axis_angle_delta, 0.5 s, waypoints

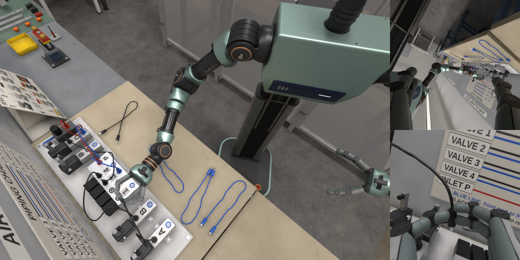R 566 -544 997, 94 -34 2, -32 -88 36, 5, tips 0 -16 130, 12 6 132, -12 6 132. L 302 187 1060, -23 -91 -35, 93 -10 -36, 126, tips 0 75 145, 12 -74 147, -12 -74 147. Base. Camera 673 -263 1780, -50 -10 -86, -23 97 2

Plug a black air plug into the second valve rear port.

right position: -2.9 -7.4 -4.5; rotation: 0.32 -0.19 -0.93 35.7; gripper: 0.0; thumb: 0.0 1.9 -1.2; index: 0.0 -1.5 -1.0; middle: 0.0 -1.6 -1.0
left position: 0.0 0.0 0.0
base: 0.0 0.0 0.0
